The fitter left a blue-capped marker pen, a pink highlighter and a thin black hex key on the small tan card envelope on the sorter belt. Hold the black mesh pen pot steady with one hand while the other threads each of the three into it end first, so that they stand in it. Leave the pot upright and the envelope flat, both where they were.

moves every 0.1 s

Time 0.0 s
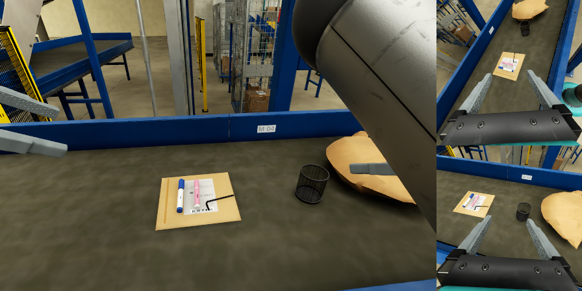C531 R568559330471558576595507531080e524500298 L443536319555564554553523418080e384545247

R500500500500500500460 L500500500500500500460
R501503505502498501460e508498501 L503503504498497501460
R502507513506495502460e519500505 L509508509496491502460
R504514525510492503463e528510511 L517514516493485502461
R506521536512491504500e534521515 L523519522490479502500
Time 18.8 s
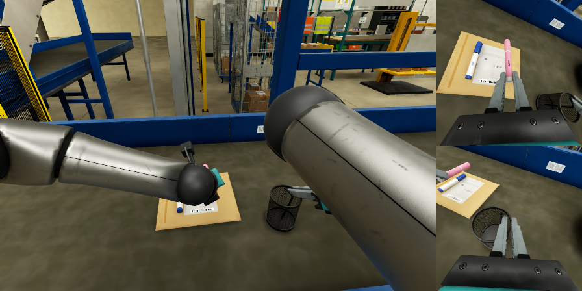C531 R549605362460557571587500549008e523527306 L496600362514568572584454528015e432529297

L538467490488486459500e485506495
L537470489484487461500e491508497
L536471489481488462500e494508497
L535473489478488464500e498508500
L535474489474488465500e502508501
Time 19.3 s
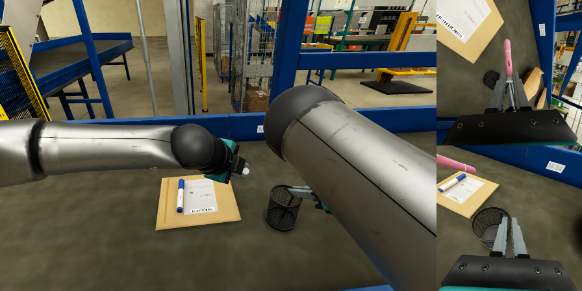C531 R549604362460557571587500549008e523527306 L517583356547567557524428565015e427532295

L534476488471490469500
L532478488468491471500
L531480488466492474500
L528483488466494478500
L522489489471497484500
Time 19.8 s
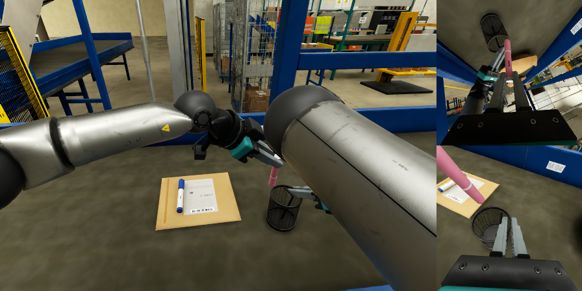C531 R549605362460557571587500549008e523527306 L534571349573562527482478596015e433538297

L516495492479499489500
L508499496489500495500
hold
L500500499500500500500
hold
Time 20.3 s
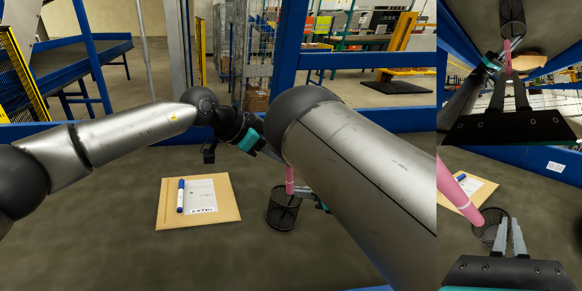C531 R549605362460557571587500549008e523527306 L538570347579559516480500598015e437541297

hold
L504506501500500504500
L509513502499500507500
L512520502498499510500
L512526502498499511500
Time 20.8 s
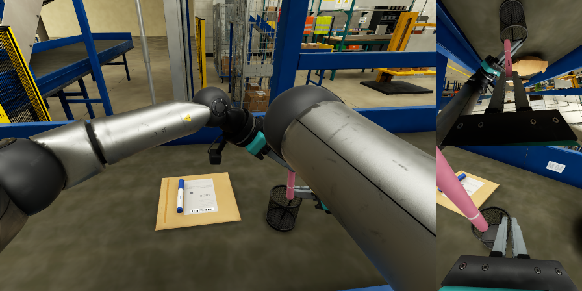C531 R549605362460557571587500549008e523527306 L542575347573566515480500598015e443539299

L508530502498500508500
L504532502499500504500
L502532501
L502529500
L501524500
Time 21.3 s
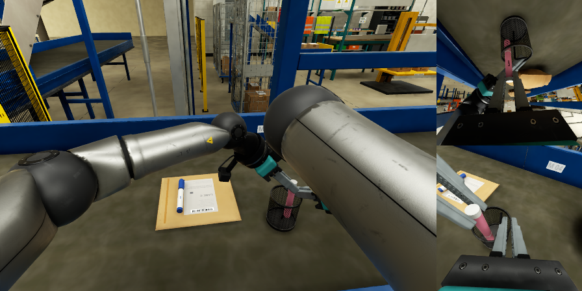C531 R549605362460557571587500549008e523527306 L544592348568572514480500598015e450545299

L500517500
L500513500
L500510500
L500506500
hold
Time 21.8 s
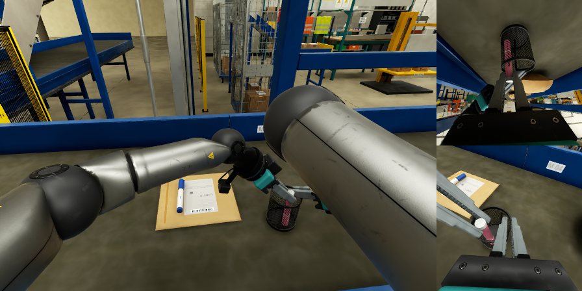C531 R549605362460557571587500549008e523527306 L544599348568572514480500598015e451549298

hold
hold
L501500500500500500510
hold
L500500500
hold
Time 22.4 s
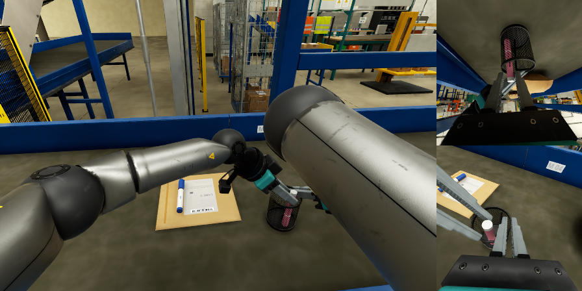C531 R549605362460557571587500549008e523527306 L545599348568572514480500598025e451549298

L498495500
L495486499
L489477500504501501500
L482472503510502502500
L474477506520504505500
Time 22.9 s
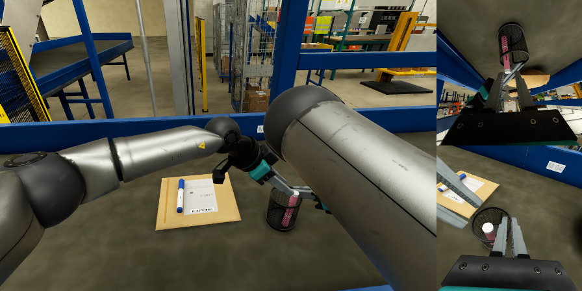C531 R549605362460557571587500549008e523527306 L540590348567572518481492598025e444543299

L466490510531507510500
L461500511535510515517
L460505509535511520500
L460508508532511524500e477501492
L460511509530512528500e482512492
